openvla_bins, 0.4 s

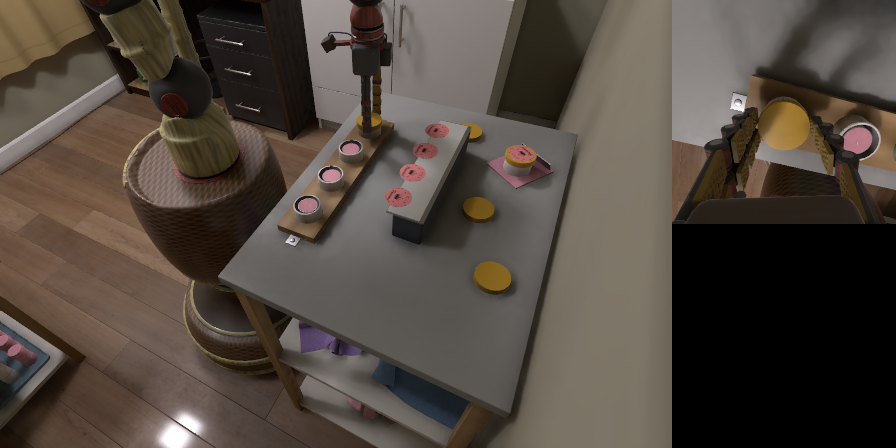R 76 -249 913, 8 65 76, -18 76 -63, 58. Base. Camera 601, -7 -65 -76

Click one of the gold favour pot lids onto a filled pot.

127 134 136 129 128 128 92 128 128 128
